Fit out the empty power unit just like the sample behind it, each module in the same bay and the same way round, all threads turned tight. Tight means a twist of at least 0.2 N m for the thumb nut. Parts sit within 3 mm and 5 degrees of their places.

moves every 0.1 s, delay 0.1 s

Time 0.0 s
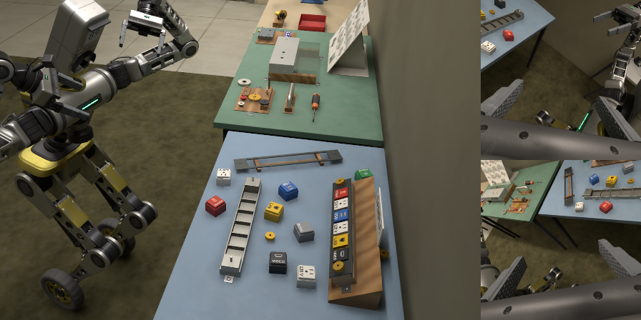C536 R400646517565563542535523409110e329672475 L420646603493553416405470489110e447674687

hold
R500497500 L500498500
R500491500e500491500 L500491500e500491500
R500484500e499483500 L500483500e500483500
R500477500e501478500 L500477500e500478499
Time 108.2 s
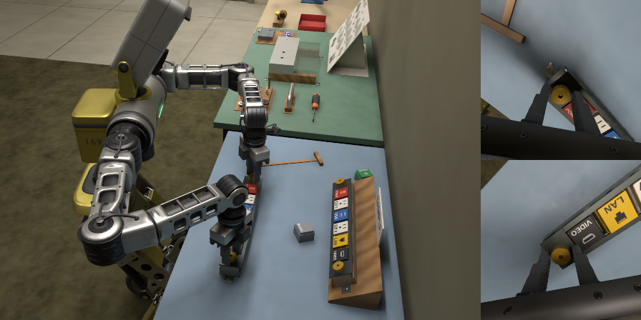C536 R500719449500600500547500588034e437667413 L514719532500600500553500415034e503668603

R500500500500459500500 L500500500500459500500
R500500500500476500481 L500500500500477500481
R500500500500489500500 L500501500500490500500
hold
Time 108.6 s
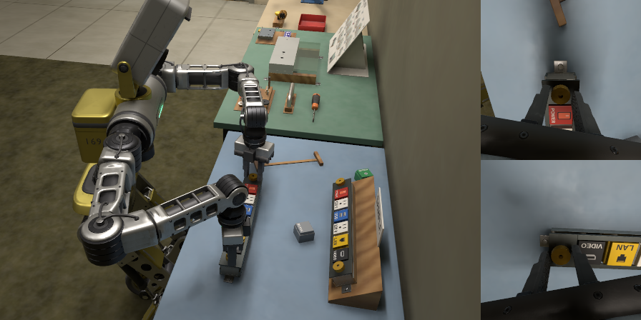C536 R500719449500600500487500599024e437667413 L514719532500600500593500462032e503668603

L500501500
R500500500500504500500 L500501500500504500500
R500500500500524500500 L500501500500523500500
R500500500500545500500 L500501500500544500500
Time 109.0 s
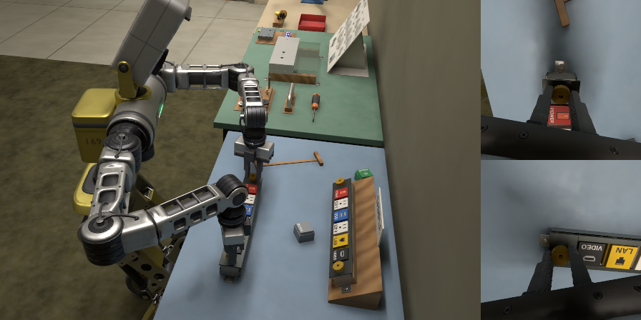C536 R500719449500600500486500599024e437667413 L514719532500600500593500463026e503668603

R500500500500554500500 L500501500500554500500
R500500500500556500500 L500501500500557500500
R500500500500556500500 L500501500500557500500
R500500500500556500500 L500501500500557500500
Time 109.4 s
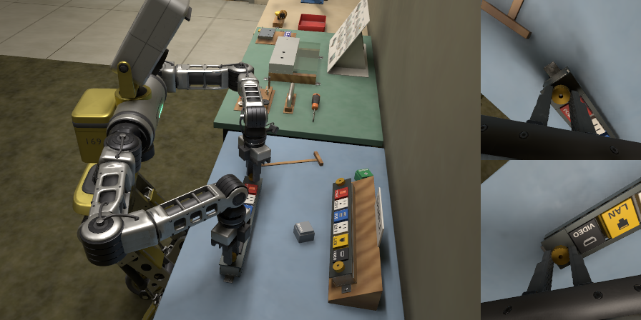C536 R500719449500600500557500582024e437667413 L514719532500600500544500410026e503668603

R500500500500557500500 L500501500500556500500
R501500500500557500500 L500501500500556500500
R501500500500556500500 L500501500500557500500
R501500500500556500500 L500501500500557500500
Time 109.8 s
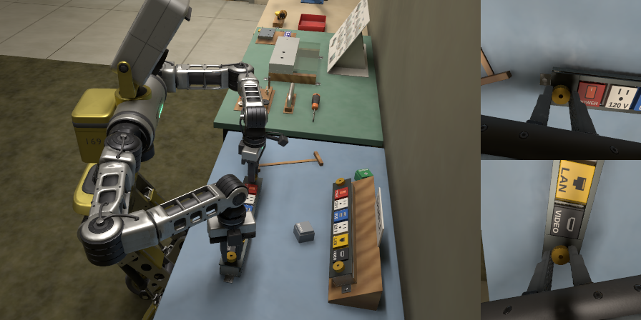C536 R499719449500600500599500512024e437667413 L514719532500600500462500407026e503668603

R500500500500556500500 L500501500500556500500
R501500500500557500500 L500501500500556500500
R501500500500557500500 L500501500499556500500
R501500500500556500500 L500501500500557500500
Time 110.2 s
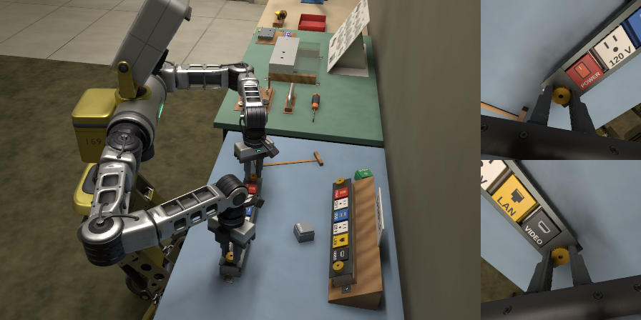C536 R499719449500600500575500434024e437667413 L514719532500600500406500467026e503667603

R501500500500556500500 L500501500500557500500
R501500500500556500500e499499499 L500501500500556501500
R501500500500557500500 L500501500500556501500
R501500500500557500500 L500501500500556500500
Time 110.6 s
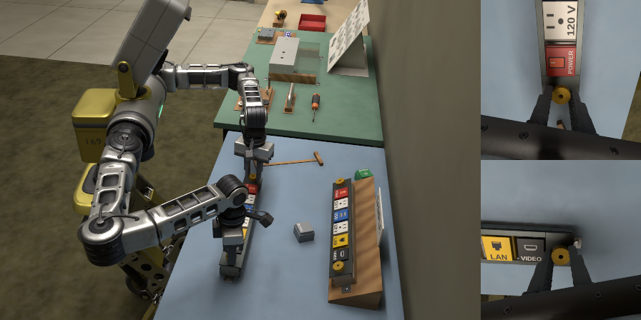C536 R499719449500600500500500400024e437667413 L514719532500600500413500549026e503667603

R501500500500556500500 L500501500500556500500
R501500500500556500500 L500501500500556500500
R501500500500556500500 L500501500500557500500
R501500500500557500500 L500501500500557500500
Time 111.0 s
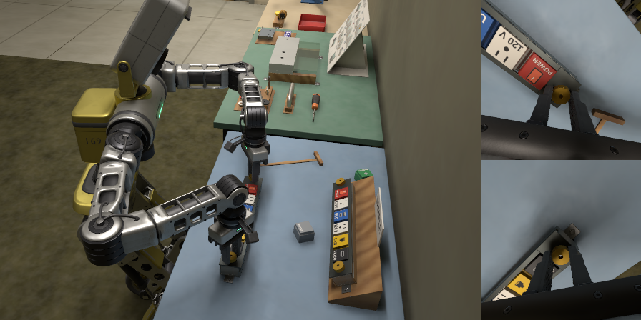C536 R499719449500600500425500434024e437667413 L514719532500600500478500598026e503667603

R501500500500557500500 L500501500500556500500
R501500500500556500500 L500501500500556500500
R501500500500556500500 L500501500500556500500
R501500500500553500500 L500501500500552500500
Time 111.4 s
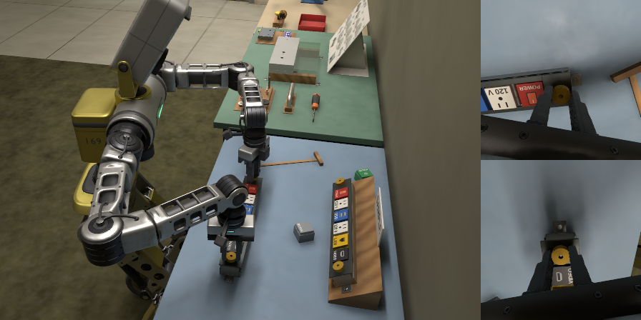C536 R499719449500600500401500512024e437667413 L514719532500600500559500581026e503667603

R501500500500533500500 L500501500500533500500
R500500500500512500500 L500501500500512500500
hold
hold
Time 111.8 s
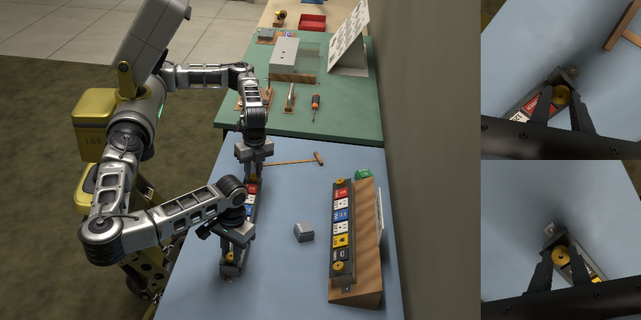C536 R500719449500600500419500559024e437667413 L514719532500600500591500542026e503667603

R501500500500499500510 L500501500500500500510
L500501500500500501508
hold
hold
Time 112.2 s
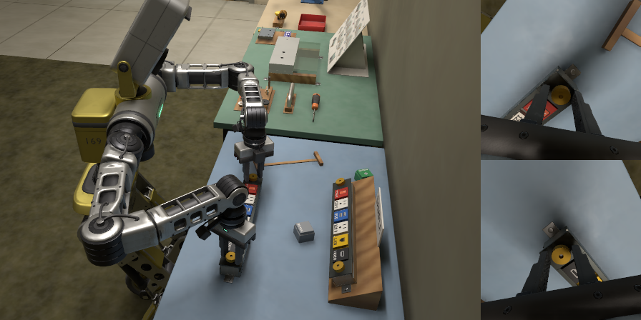C536 R500719449500600500419500558034e437667413 L514719532500600500591500542034e503667603

R499500500500496500500 L500499500500495499500
R499501500500475500500 L500499500500475499500
R500501500500453500500 L500500500500453500500
R500500500500443500500 L500500500500442500500
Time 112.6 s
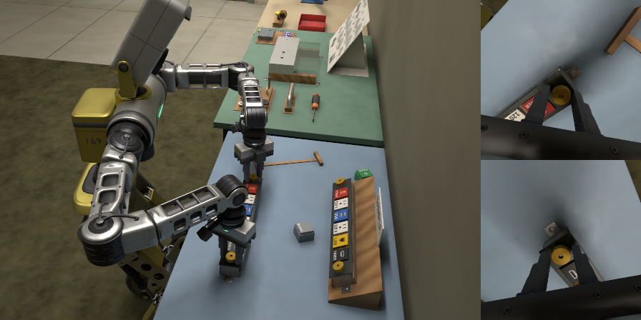C536 R500719449500600500411500545034e437667413 L514719532500600500583500556034e503667603

R500500500500441500500 L500500500500440500500
R500500500500440500500 L500500500500441500500
R500500500500440500500 L500500500500441500500
R500500500500440500500 L500500500500440500500
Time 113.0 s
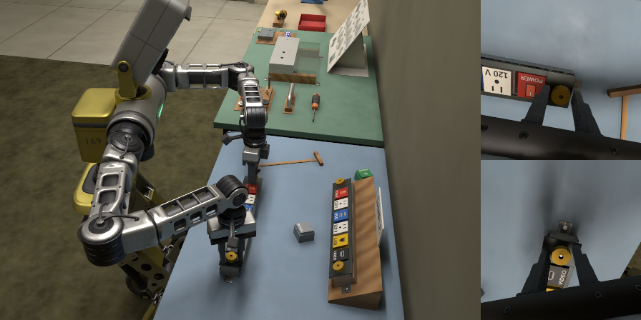C536 R500719449500600500408500460034e437667413 L514719532500600500510500599034e503667603

R500500500500440500500 L500500500500440500500
R500500500500440500500 L500500500500440500500
R500500500500441500500 L500500500500440500500
R500500500500441500500 L500500500500440500500
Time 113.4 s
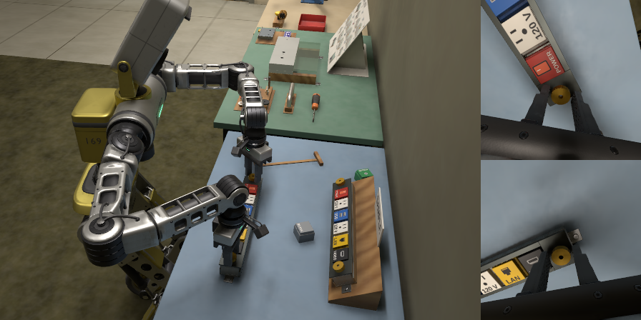C536 R500719449500600500474500403034e438668413 L514719532500600500429500570034e503667603

R500500500500440499500 L500500500500440500500
R500500500500440500500 L500500500500441500500
R500500500500440500500 L500500500500441500500
R500500500501440500500 L500500500500440500500
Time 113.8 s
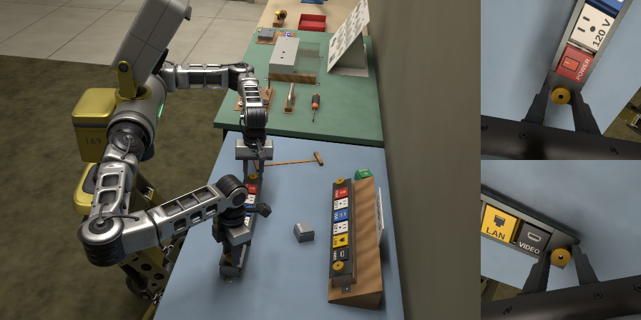C536 R500719449500600500559500419034e437668413 L514719532500600500401500488034e503667603

R500500500500440500500 L500500500500440500500
R500500500500441500500 L500500500500440500500
R500500500500441500500 L500500500500440500500
R500500500500440500500 L500500500500440500500
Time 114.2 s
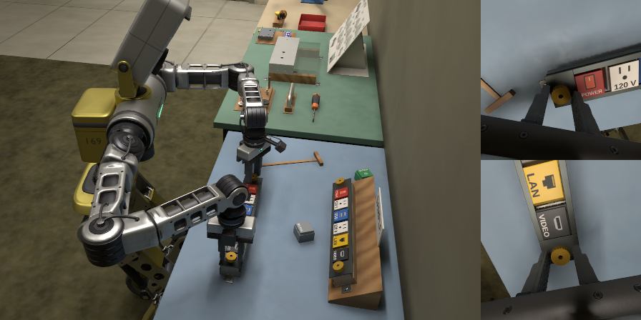C536 R500719449500600500600500496034e437668413 L514719532500600500448500415034e503668603

R500500500500440500500 L500500500500441500500
R500500500500440500500 L500500500500441500500
R500500500500440500500 L500500500501440500500
R500500500500440500500 L500500500501440501500
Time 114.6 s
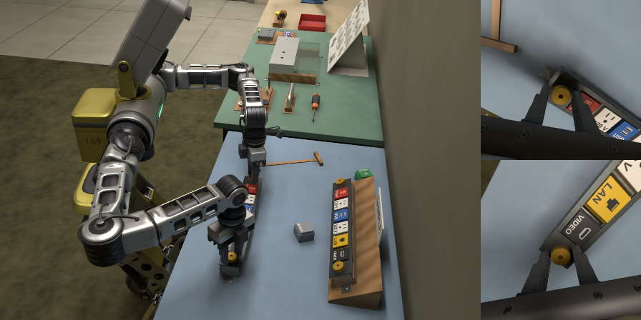C536 R500719449500600500566500576034e437668413 L514719532500600500534500406034e503668604

R500500500500444500500 L500500500500443500500
R500500500500459500500 L500500500500459500500
R500500500500476500481 L500500500500477500481
R500500500500490500500 L500500500500490500500
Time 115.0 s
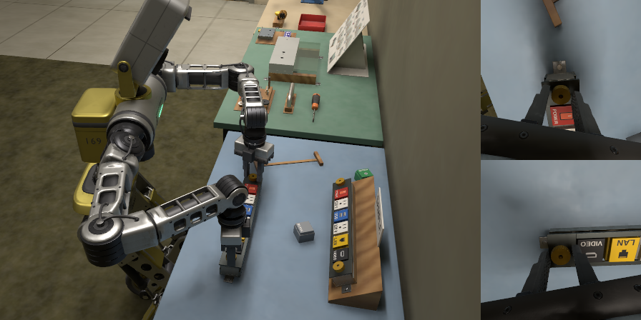C536 R500719449500600500493500600034e437668413 L514719532500600500590500457034e503668603

L500501500500497500500
hold
R500500500500504500500 L500501500500504500500
R500500500500523500500 L500501500500524500500
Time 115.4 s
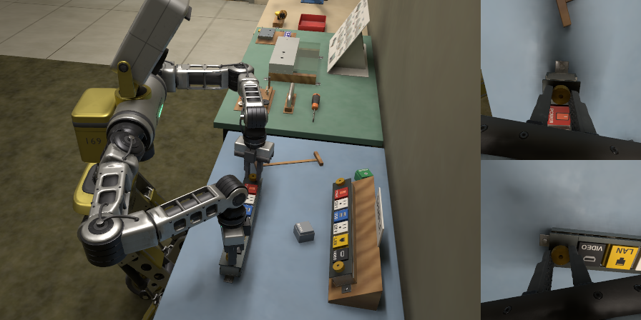C536 R500719449500600500484500599024e437668413 L514719532500600500594500466026e503668603

R500500500500544500500 L500501500500545500500
R500500500500554500500 L500501500500554500500
R500500500500556500500 L500501500500556500500
R500500500500556500500 L500501500500556500500
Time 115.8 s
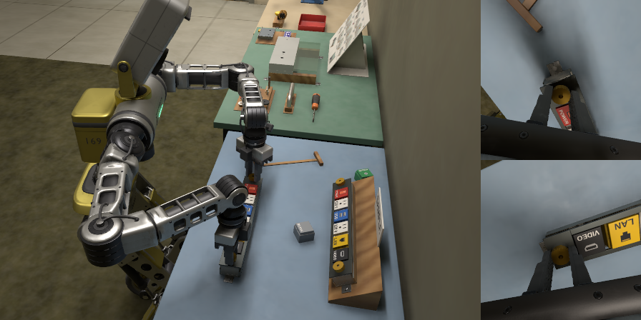C536 R500719449500600500538500592024e437668413 L514719532500600500562500422026e503668603

R500500500500556500500 L500501500500556500500
R500500500500557500500 L500501500500557500500
R500500500500557500500 L500501500500557500500
R500500500500556500500 L500501500499556500500
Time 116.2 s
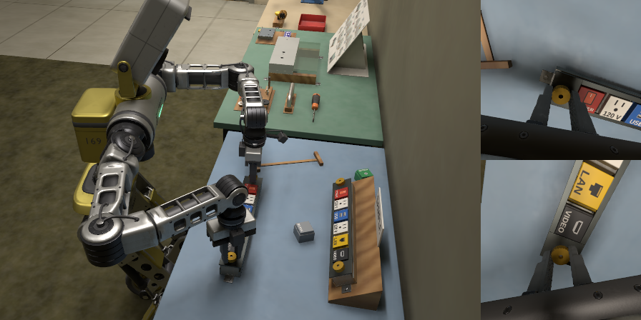C536 R500720449500600500594500533024e437668413 L514719532500600500482500402026e503668603

R501500500500556500500 L500501500499556500500
R501500500500556500500 L500501500500557500500
R501500500500556500500 L500501500500557500500
R501500500500557500500 L500501500500556500500
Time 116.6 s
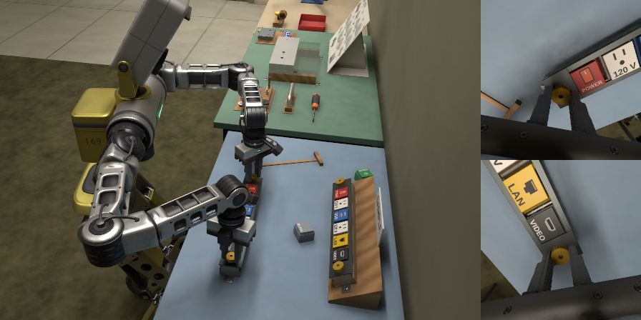C536 R499720449500600500587500451024e437668413 L514719532500600500415500448026e503667603

R501500500500557500500 L500501500500556500500
R501500500500556500500 L500501500500556500500
R501500500500556500500 L500501500500557500500
R501500500500556500500 L500501500500557500500
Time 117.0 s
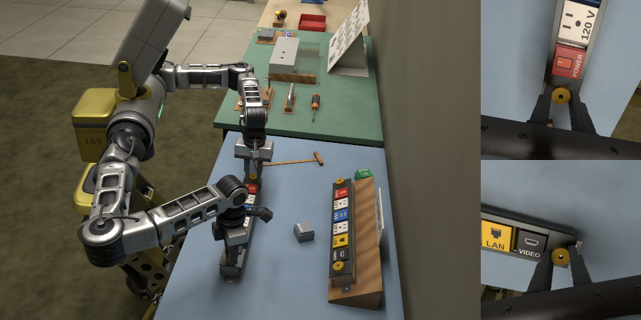C536 R499720449500600500522500402024e437668413 L514719532500600500404500529026e503667603

R501500500500556500500 L500501500500556500500
R501500500500557500500 L500501500500556500500
R501500500500557500500 L500501500500556500500
R501500500500556500500 L500501500500557500500
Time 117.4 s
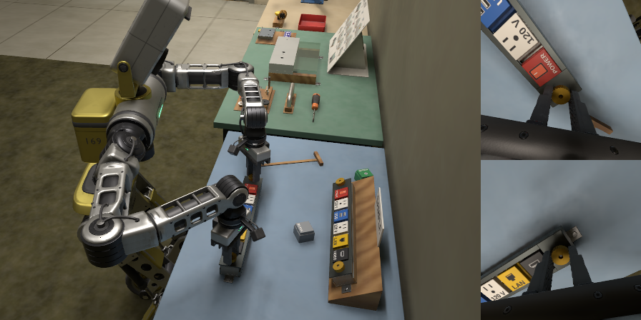C536 R499720449500600500441500419024e437668413 L514719532500600500458500591026e503667603

R501500500500556500500 L500501500500557500500
R501500500499557500500 L500501500500556500500
R501500500499557500500 L500501500500556500500
R501500500500556500500 L500501500500556500500
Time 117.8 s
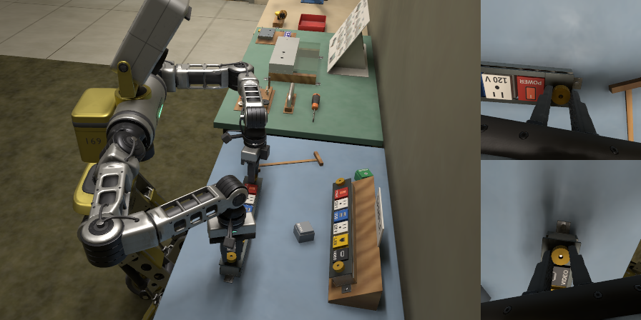C536 R499720449500600500400500490024e437668413 L514719532500600500541500591026e503667603

R501500500500552500500 L500501500500553500500
R500500500500533500500 L500501500500533500500
R500500500500512500500 L500501500500512500500
hold
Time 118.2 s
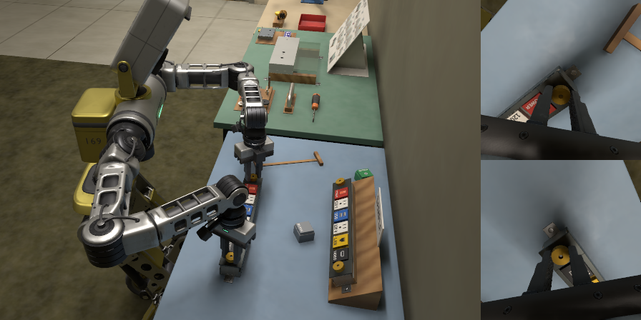C536 R500720449500600500418500557024e437668413 L514719532500600500590500544026e503667603

hold
R501500500500500500510 L500501500500500500510
L500501500500500500508
hold
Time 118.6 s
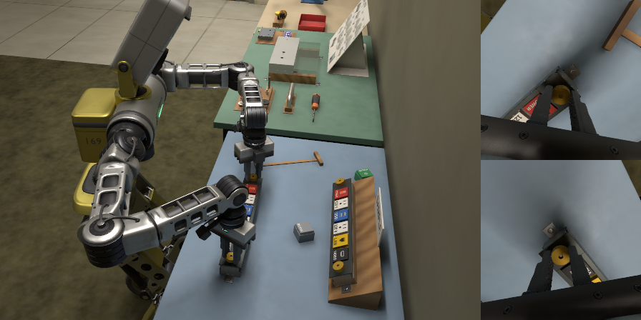C536 R500720449500600500419500558032e438668413 L514719532500600500591500542036e503667603

L500499500500499500500
R499500500500496500500 L500499500500495500500
R499500500500475500500 L500500500500475500500
R500500500500453500500 L500500500500453500500
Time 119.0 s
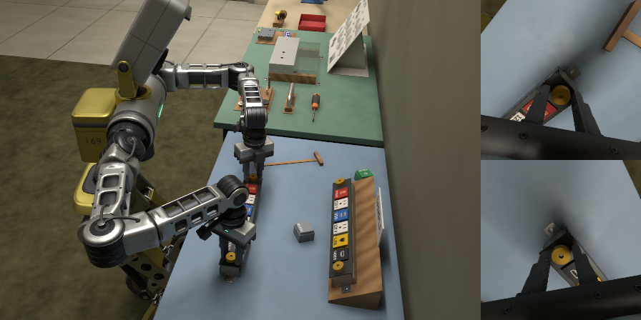C536 R500720449500600500417500556034e438668413 L514719532500600500590500544034e503667603

R500500500500442500500 L500500500500442500500
R500500500500440500500 L500500500500440500500
R500500500500440500500 L500500500500440500500
R500500500500441500500 L500500500500441500500
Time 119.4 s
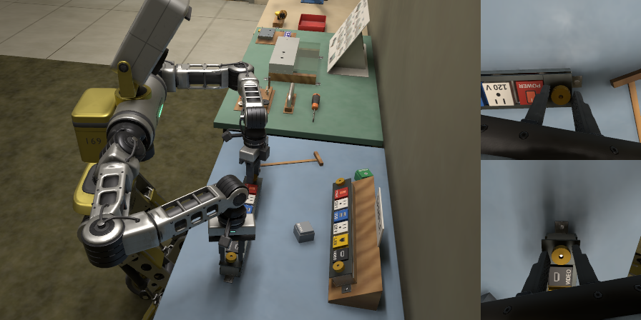C536 R500720449500600500402500481034e438668413 L514719532500600500532500595034e503667603

R500500500500441500500 L500500500500441500500
R500500500500440500500 L500500500500440500500
R500500500500440500500 L500500500500440500500
R500500500500440500500 L500500500500440500500
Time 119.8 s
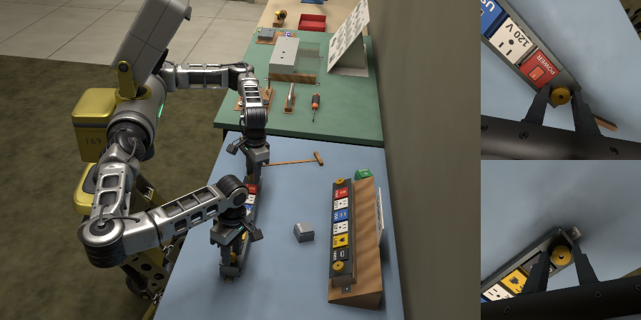C536 R500720449500600500453500411034e438669413 L514719532500600500446500584034e503667603

R500500500500440500500 L500500500500440500500
R500500500500440500500 L500500500500440500500
R500500499500441500500 L500500500500441500500
R500500499500441500500 L500500500500441500500
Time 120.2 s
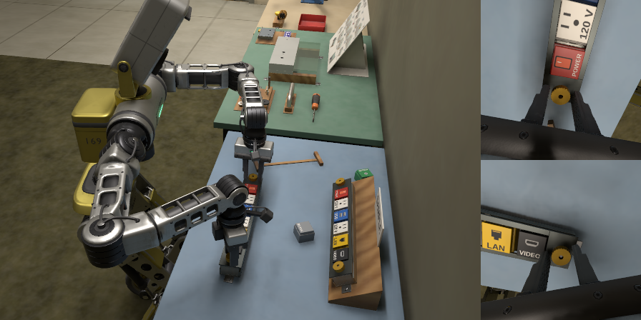C536 R500720449500600500541500409034e438669413 L514719532500600500400500510034e503667603

R500500500500440500500 L500500500500440500500
R500500501500440500500 L500500500500440500500
R500500500500440500500 L500500500500440500500
R500500500500440501500 L500500500500440500500
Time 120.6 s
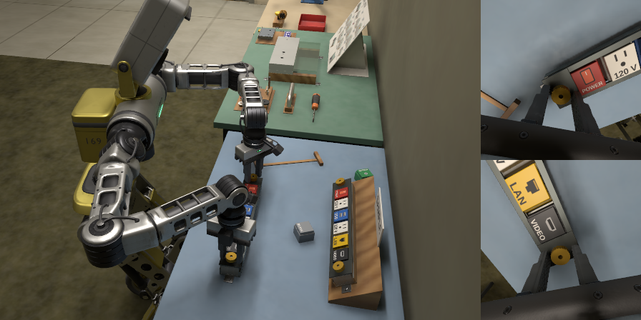C536 R500720449500600500597500474034e437668413 L514719532500600500430500429034e503668603

R500500500500440501500 L500500500500440500500
R500501500500441500500 L500500500501441500500
R500500500500441500500 L500500500501441500500
R500500500500440500500 L500500499500440500500
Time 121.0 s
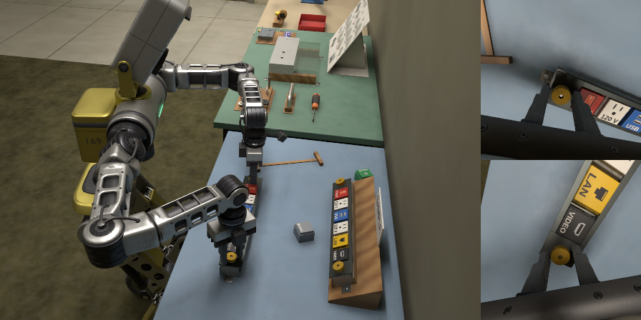C536 R500720449500600500580500559034e437669413 L514719532500600500512500401034e503668603

R500500500500440500500 L500500500500440500500
R500500500500443500500 L500500500500443500500
R500500500500459500500 L500500500500459500500
R500500500500477500481 L500500500500477500481
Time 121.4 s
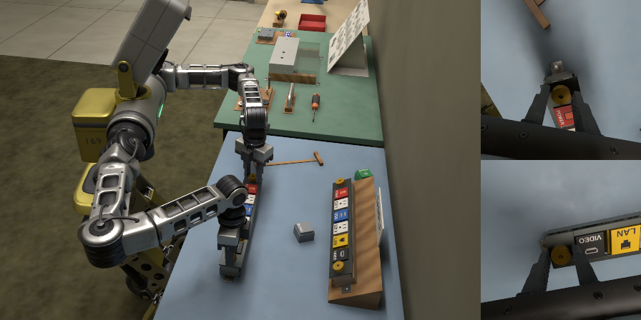C536 R500720449500600500505500600034e437669413 L514719532500600500584500446034e503668603

R500500500500490500500 L500500500500490500500
L500500500500497500500
hold
R500500500500504500500 L500500500500504500500
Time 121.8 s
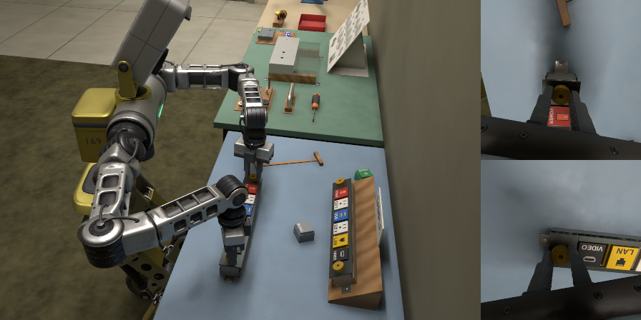C536 R500720449500600500484500599024e437669413 L514719532500600500594500466026e503668603

R500500500500523500500 L500500500500523500500
R500500500500544500500 L500500500500544500500
R500500500500554500500 L500500500500555500500
R500500500500556500500 L500500500500556500500
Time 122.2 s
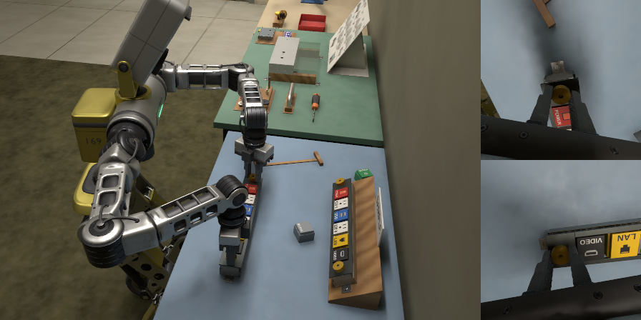C536 R500720449500600500517500598024e437669413 L514719532500600500577500436026e503668603

R500500500500557500500 L500500500500556500500
R500500500500557500500 L500500500500557500500
R500500500500556500500 L500500500500557500500
R500500500500556500500 L500500500500556500500
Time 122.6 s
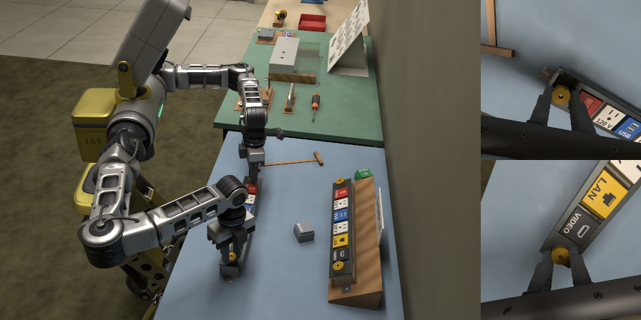C536 R500720449500600500585500552024e437669413 L514719532500600500503500400026e503668603

R500500500500556500500 L500500500500556500500
R500500501500556500500 L500500500500556500500
R501500501500557500500 L500500500500556500500
R501500500500557500500 L500500500500557500500
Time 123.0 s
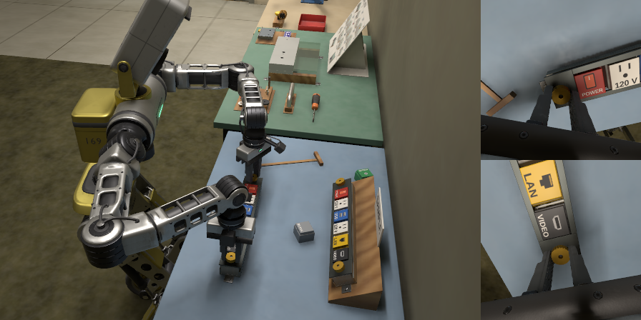C536 R499720449500600500596500471024e437669413 L514719532500600500428500431026e503667603

R501500500500556500500 L500500499500557500500
R501500500500556500500 L500500499500556500500
R501500500500556499500 L500500500500556500500
R501500500500557499500 L500500500500557500500
